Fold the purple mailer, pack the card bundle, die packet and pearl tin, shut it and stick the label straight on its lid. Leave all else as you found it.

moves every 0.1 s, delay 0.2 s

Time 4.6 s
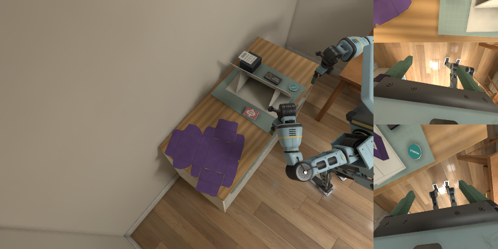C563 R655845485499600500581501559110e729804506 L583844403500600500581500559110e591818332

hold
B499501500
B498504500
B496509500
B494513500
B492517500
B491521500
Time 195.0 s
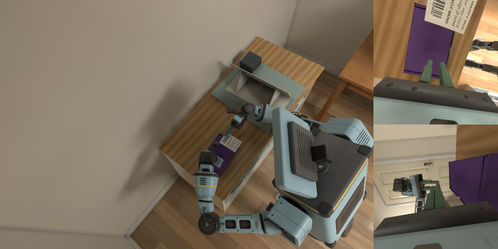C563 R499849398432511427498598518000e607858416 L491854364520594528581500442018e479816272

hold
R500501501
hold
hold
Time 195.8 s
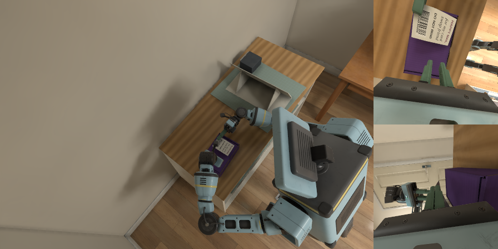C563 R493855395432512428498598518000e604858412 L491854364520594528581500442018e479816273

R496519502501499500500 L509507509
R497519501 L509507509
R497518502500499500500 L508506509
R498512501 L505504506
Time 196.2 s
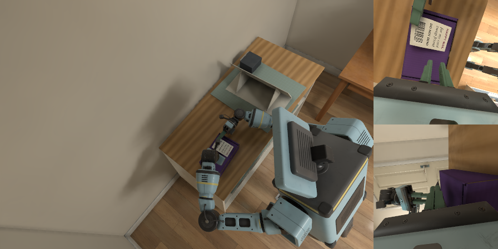C563 R491865396433512427497598518000e601857410 L495858368520594528581500442018e480818277

hold
hold
hold
hold
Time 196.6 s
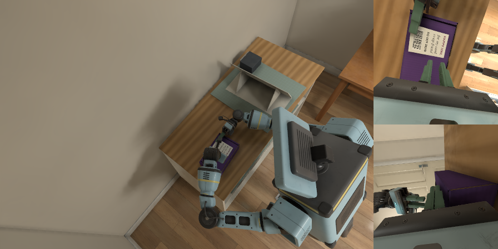C563 R491868396434512426497598518000e599857409 L496859370520594528581500442018e480819279

hold
R500501501
hold
hold
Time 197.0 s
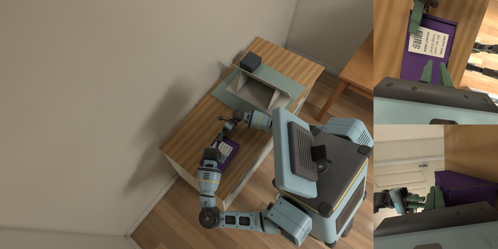C563 R491868396434512426497598518000e599857409 L497859370521594528581500442018e480819279

L512506514e502500515
L523514528
L523524529
L517531522500499500500
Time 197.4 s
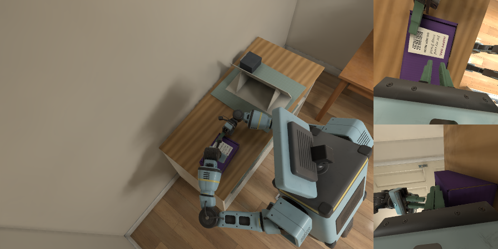C563 R491868396434512426497598518000e599857409 L501861376520594528581500441018e481820285

L509529511
L503523503
L500513500
R499500500500500500510
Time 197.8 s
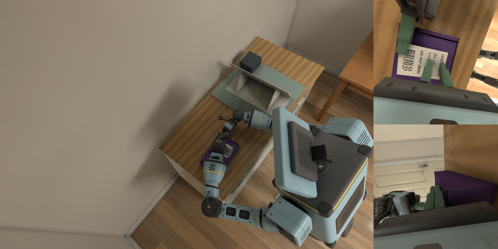C563 R491868396433512426497598518000e599857409 L505872383520594528582500442017e483825291

R499500500
R501498501 L500509500
R510499511 L499498500
R521495522 L496487502
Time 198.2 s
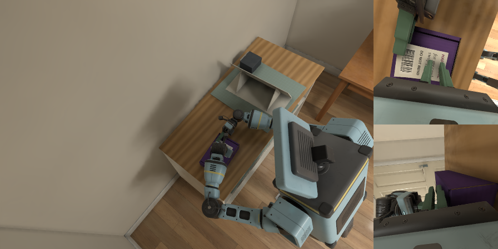C563 R491867396433512426497598518010e599857409 L506872382519594529582501442018e483826291

R526484528 L487483511
R524472526500500500540 L479488518
R521465524499500500540e517491521 L476502519
R517463522499499500540 L479514517
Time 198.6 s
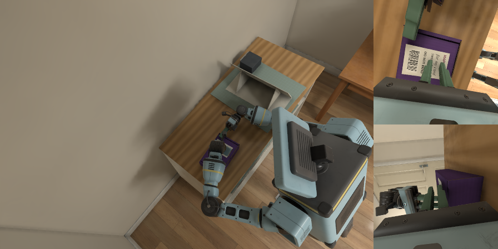C563 R500861407433512427498598519014e607857416 L500867387520594528581500442018e484823295

R510476513500499500532 L488520510
L496519502
R500500499 L499515499e500503499
L499513499
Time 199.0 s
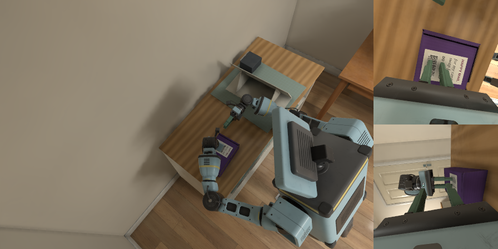C563 R505850413434512426498598518060e611854422 L494871391520594528581500442017e485824298

R498501502 L499501499
L499488498498500500500
L500486499
L501492499
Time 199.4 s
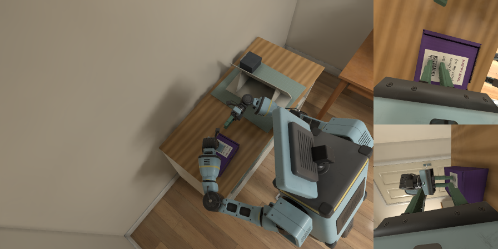C563 R505851414434512426498598518060e611854422 L494871391520594528581500442018e485823298

hold
hold
L498481492500500500540
L496464482500500500540
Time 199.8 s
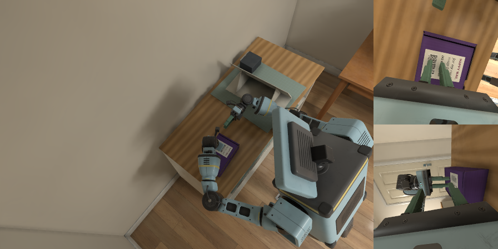C563 R505850413434512426498598518060e611854422 L494868391520594528581500442018e484822298

L492466470500500500540
L489480460500500500539
L487487456e490492457
L487490453
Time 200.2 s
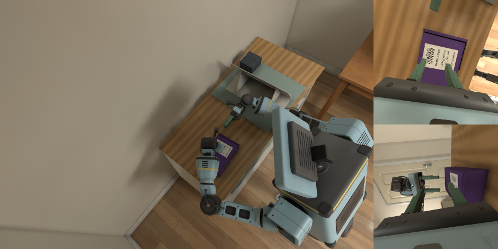C563 R505850413434512426498598518060e611854422 L491855378519594528582501442069e481817287

L487491454
L488492454
L488491454
L487491453
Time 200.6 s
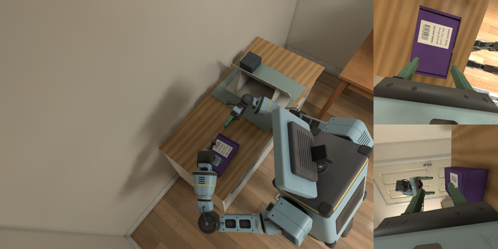C563 R505850413434512426498598518060e611854422 L487851360519594528582501442080e479814266

L487491454
L488492457
L493495474
L498499492
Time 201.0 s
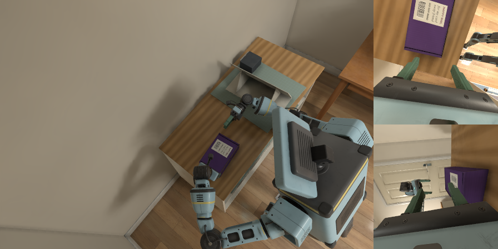C563 R505850413434512426498598518060e611854422 L483847339520594529582501442080e483811247

hold
hold
hold
hold
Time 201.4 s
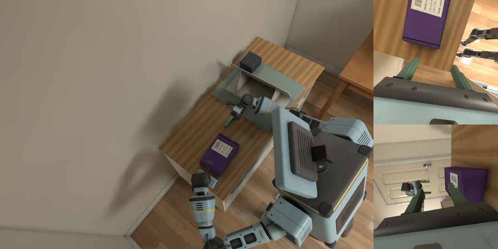C563 R505850413434512426498598518060e611854422 L482846335520594528581500442080e484810245

hold
hold
hold
hold
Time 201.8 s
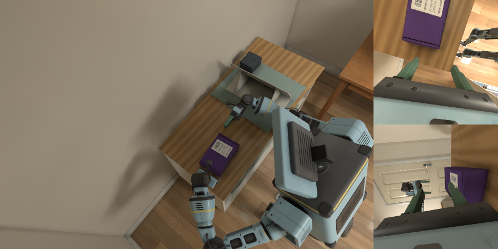C563 R505850413434512426498598518060e611854422 L482846335520594528582500442080e484810245

hold
hold
hold
hold
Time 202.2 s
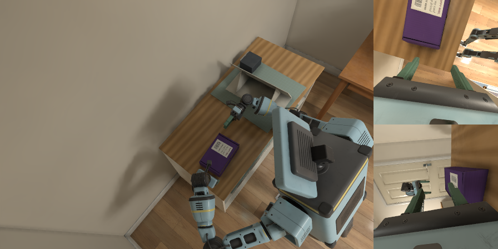C563 R505850413434512426498598518060e611854422 L482846335520594528582500442080e484810245

done
